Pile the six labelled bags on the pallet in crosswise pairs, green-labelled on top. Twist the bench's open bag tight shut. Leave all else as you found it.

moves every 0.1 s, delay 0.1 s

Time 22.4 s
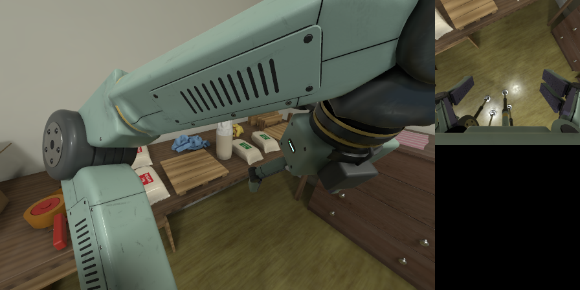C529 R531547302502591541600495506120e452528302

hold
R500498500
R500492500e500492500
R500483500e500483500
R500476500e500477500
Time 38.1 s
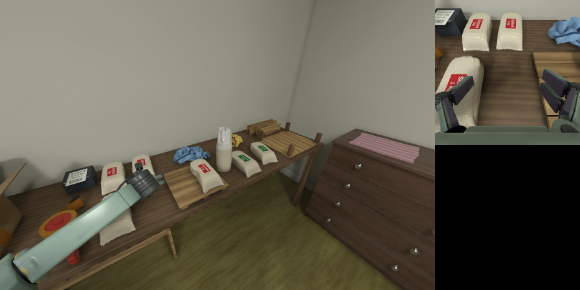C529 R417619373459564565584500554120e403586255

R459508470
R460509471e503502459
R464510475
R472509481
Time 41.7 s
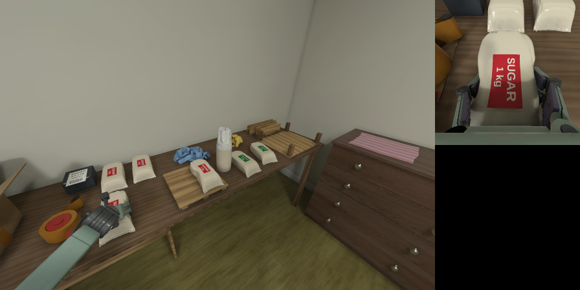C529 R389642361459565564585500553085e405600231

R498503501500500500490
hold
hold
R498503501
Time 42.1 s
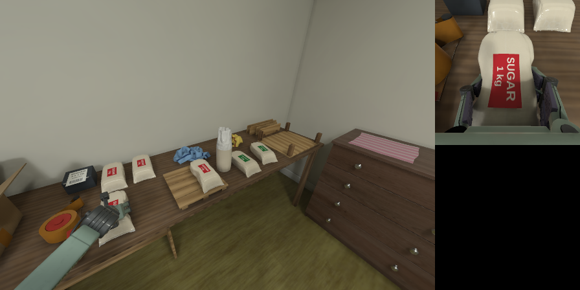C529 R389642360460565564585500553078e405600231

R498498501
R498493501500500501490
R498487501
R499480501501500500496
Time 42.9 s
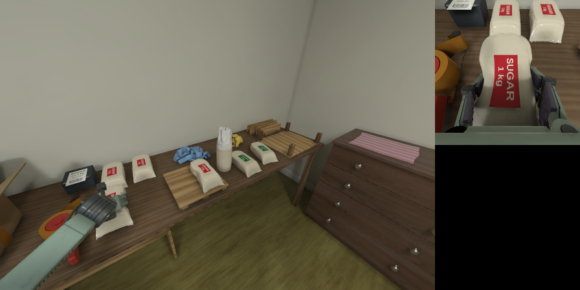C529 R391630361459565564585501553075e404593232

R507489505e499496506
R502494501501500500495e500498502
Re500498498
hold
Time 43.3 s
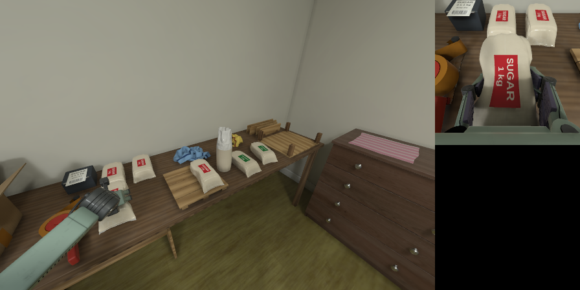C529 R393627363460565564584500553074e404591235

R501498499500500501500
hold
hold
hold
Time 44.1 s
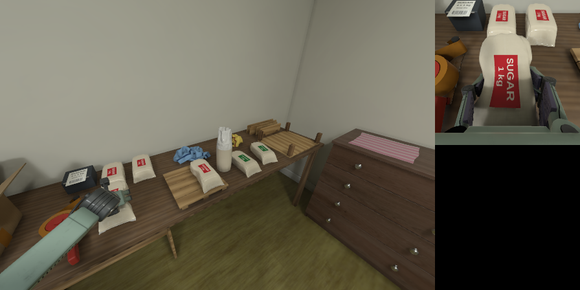C529 R393627363459565564585500553074e404590234

hold
hold
R500497499
hold
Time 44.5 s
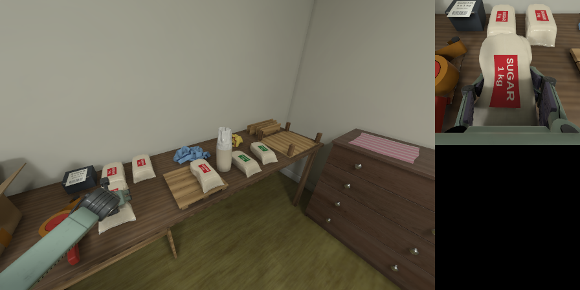C529 R393627363459565564585500553074e404590234

hold
R502496500
R509493504
R519488510
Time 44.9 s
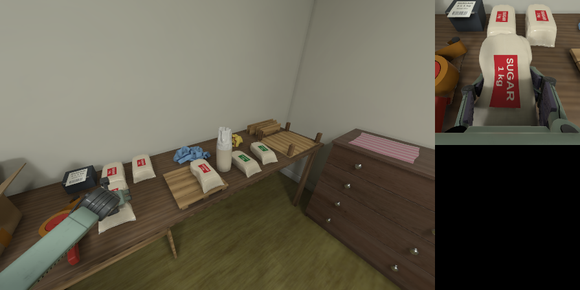C529 R393627363459565564584500553074e404590235

R532485519
R541484525
R545486527
R548487528501499500500e504492548
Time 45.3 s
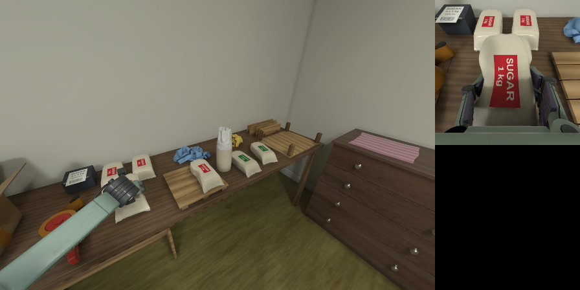C529 R408622372459565564584500554074e403588245

R548489528e507491550
R549490529e510491551
R547493528e513494550
R547492529501499501500e517494551
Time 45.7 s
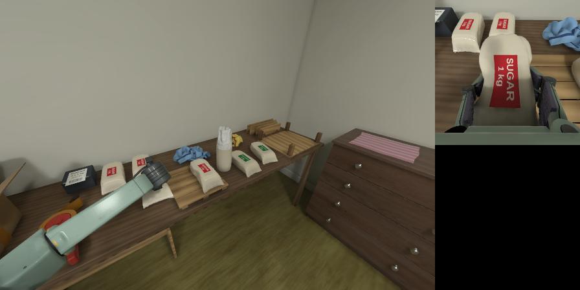C529 R428618385459565564584500554074e405585267

R547495528e519496548
R546498527e523498547
R542503525e523501542
R536510521e520503533
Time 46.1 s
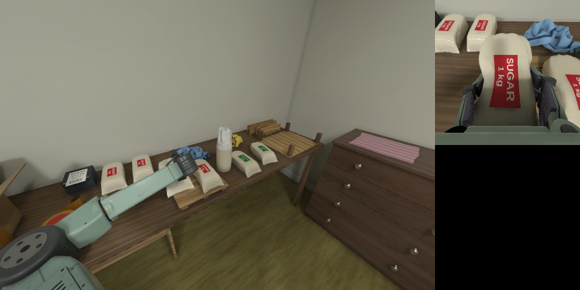C529 R448618398457565563583500555074e414584288

R522520512501500500500
R508526504
R501524499
R500520498
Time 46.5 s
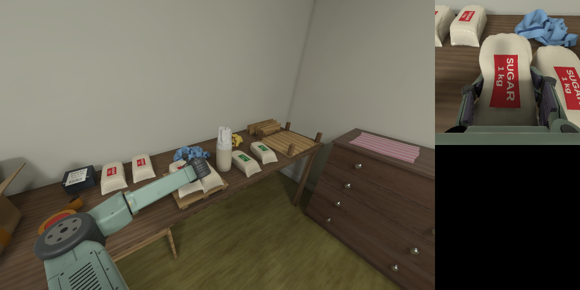C529 R456628403457564563583500556074e420587298

R500515498
R500511499
R501504499
hold
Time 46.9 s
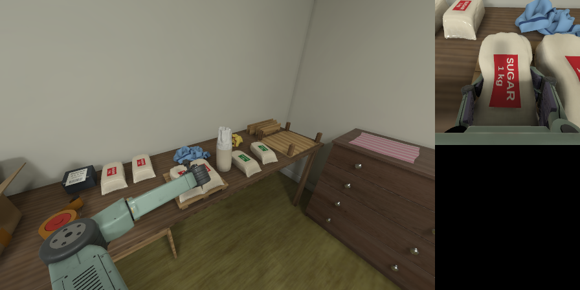C529 R456634403458564564583500556074e420592298

hold
hold
hold
hold
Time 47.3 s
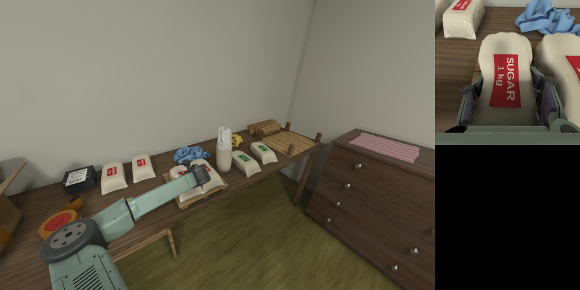C529 R456634403458565564583500556074e420592298

hold
R500498499
hold
R501498499
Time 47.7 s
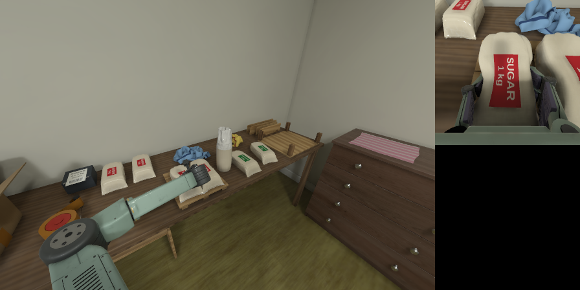C529 R456634403458565563583500556074e420592298

hold
R500500500500500500528
hold
hold
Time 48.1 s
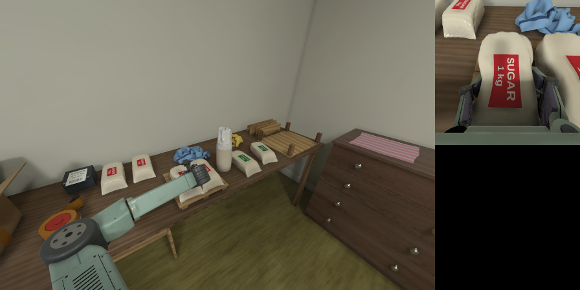C529 R456635403458565563583500556084e420592298

hold
hold
hold
hold
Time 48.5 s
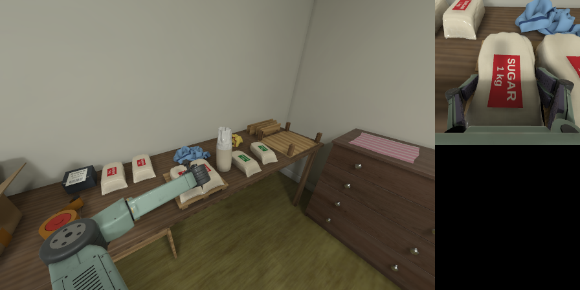C529 R456635403458565563583500556102e420592298

R501495500
R501488500
R501480500
R500474500500500500518
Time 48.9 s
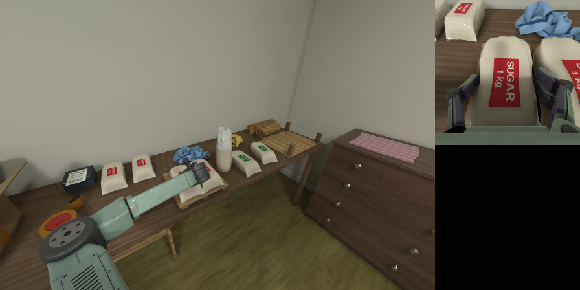C529 R456632403458565564583500556103e420591298

R499467503500501500500
R498460507500502501500
R498467518501505501500
R497480530502507501500
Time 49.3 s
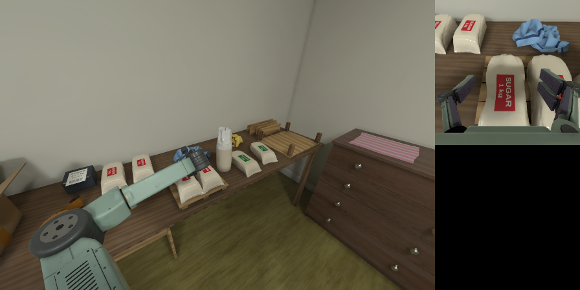C529 R456618404458564564584500554113e420584299

R497495532502508501500
R497501527502507501500
R498503517502505501500
hold
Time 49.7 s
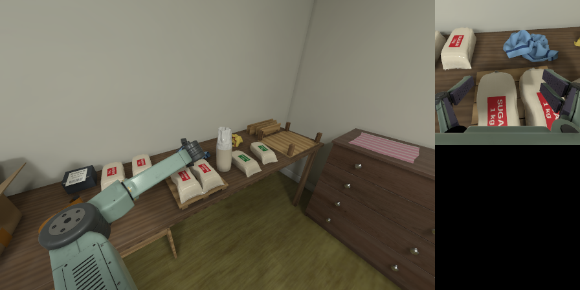C529 R455613418465562570590500545120e423583302

hold
hold
hold
hold
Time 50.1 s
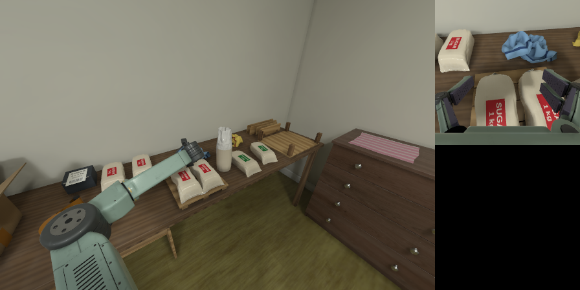C529 R455614418466562571590500543120e423583302

hold
R500501501
hold
hold
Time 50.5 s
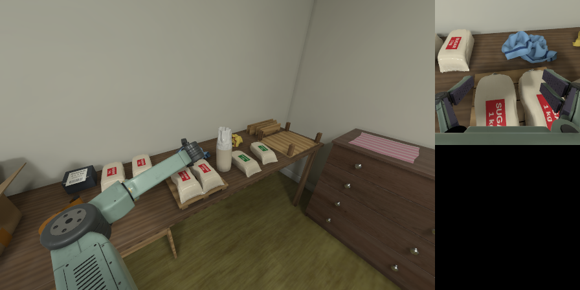C529 R455614418466562571590500543120e423583302

hold
B502501502
B511506510
B525514522
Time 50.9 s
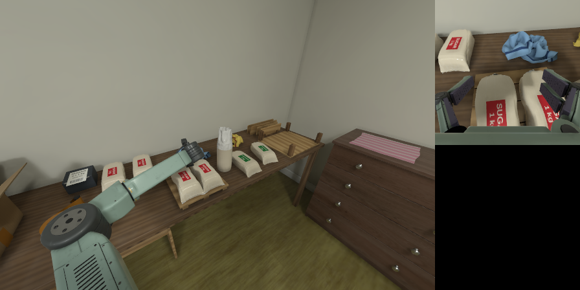C529 R455614419466561571590500543120e423583302

B538521534
B545525541
B546526542
B541523538
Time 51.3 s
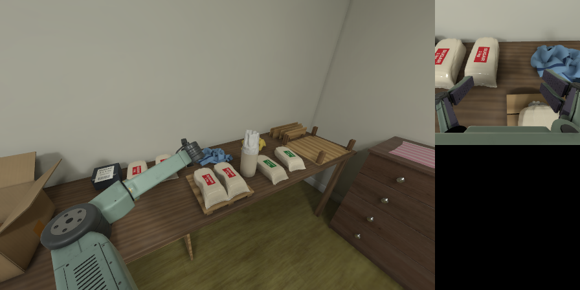C529 R455614418465562571590500544120e423583302

B532518530
B518510517
hold
hold
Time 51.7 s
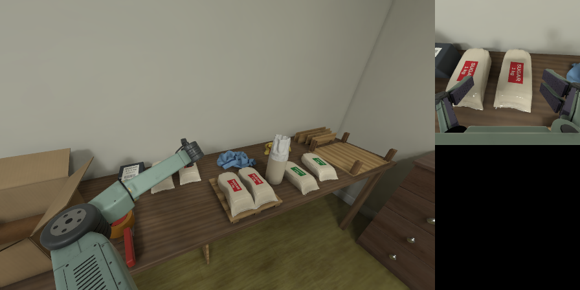C529 R455614418466562571590500543120e424583301

hold
hold
hold
hold
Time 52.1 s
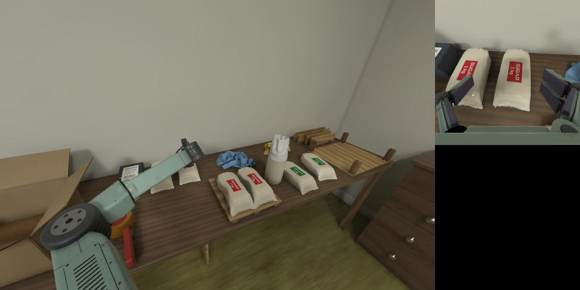C529 R455614418466562571590500543120e423583302

hold
R499504508500502500500
R499509518500504500500
R499514525500507500500
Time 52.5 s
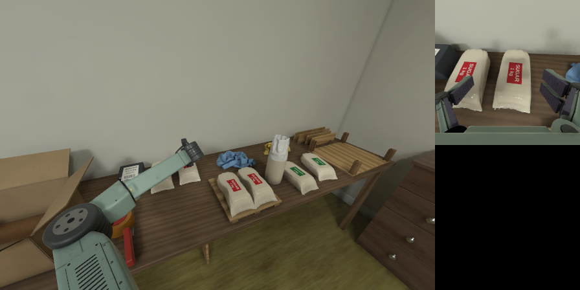C529 R454615421467562572591500542120e423584302

R499517528500508500500
R500518524500506500500
R500517516500504500500
R500515508501503500500
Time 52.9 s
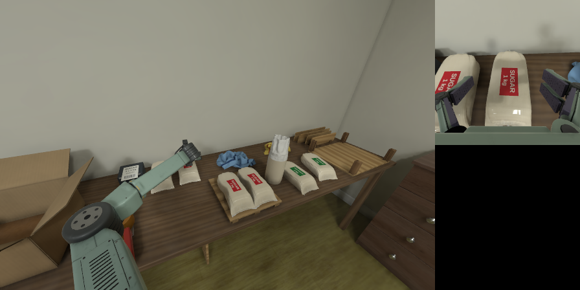C529 R454623431474562574594501533120e427587306

R499512504
R500509501
hold
R500501500
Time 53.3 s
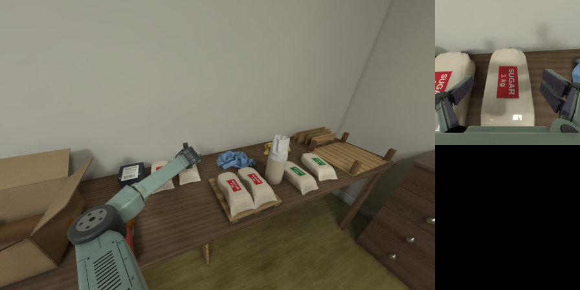C529 R454627433475562575595500531120e428591307

hold
hold
hold
hold
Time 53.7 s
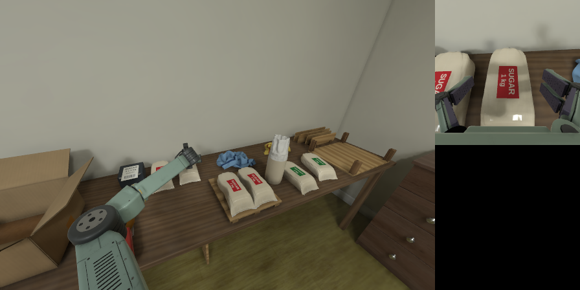C529 R454627433475561575595500531120e428591307

hold
R501499500
hold
hold
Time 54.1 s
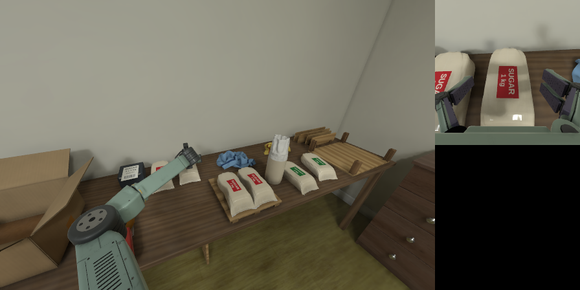C529 R454627433475561575595500531120e428591307

hold
R499507502
R499515504499501499500
R498522507
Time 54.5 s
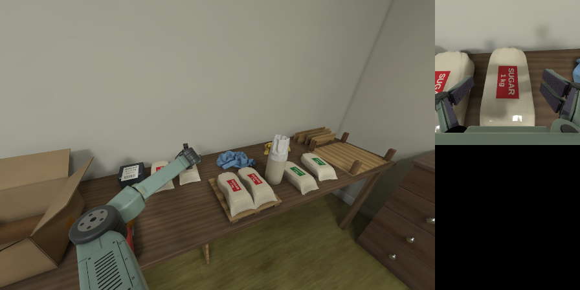C529 R454629434475562575595500531120e428591307

R497525509
R498522508
R498516506
R498513505
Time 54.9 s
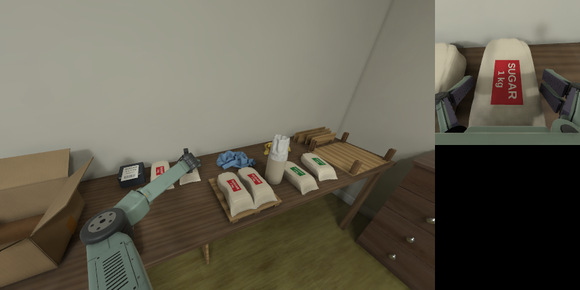C529 R453638437476563574595500531120e430596309

R499511504
R500507503
R500502501
hold
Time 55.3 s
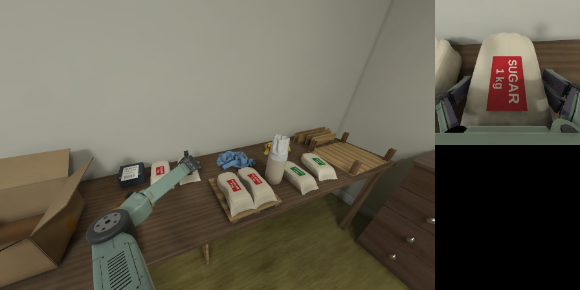C529 R453642439476562574595500531120e432599310

R499500499500500500460
R500500500500500500460
R500500500500500500460
R499501500500500500460
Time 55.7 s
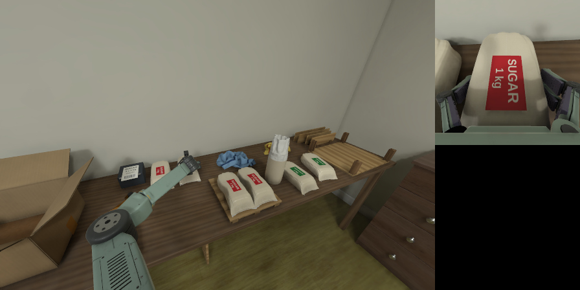C529 R453642439476562575595499531111e432599310

R499501500500500500490
R500502501500500500490
R499502501500500501490
R499502501500501500490
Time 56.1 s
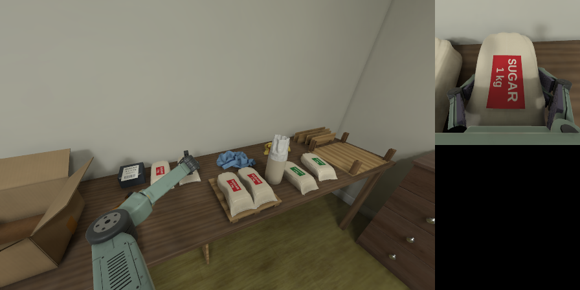C529 R453642438476562574595500531099e432599310

R499503501500501500490
R498503501500500500490
R498503501500500500490
R498503502500500500490
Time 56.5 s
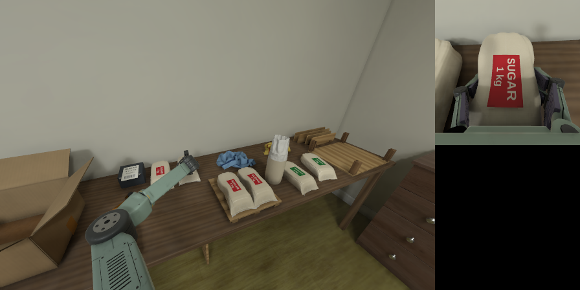C529 R453642438476562574595500531089e432598310

R498504502500500500490
R498504501500500500490
R498504501500500500490
hold
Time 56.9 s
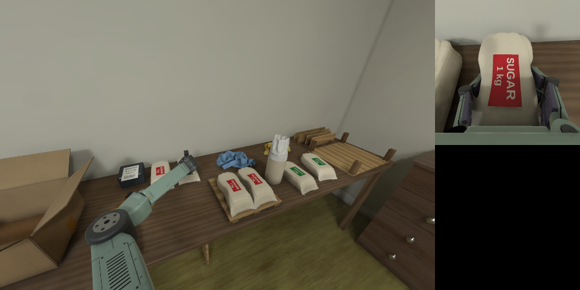C529 R453641438477562575595499530080e432598310

hold
hold
R498504502
R498499502500500501490
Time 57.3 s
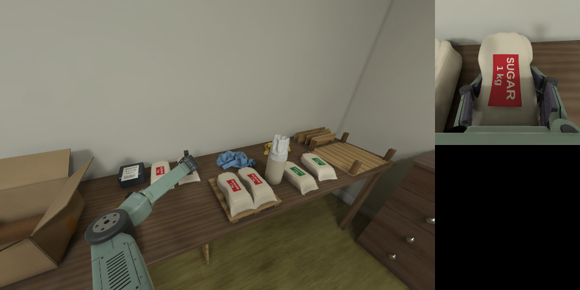C529 R453641438477562575595499530078e432598310

R498493502
R498487502e499490501
R499480501501500500497e498486501
R503471499501502500500
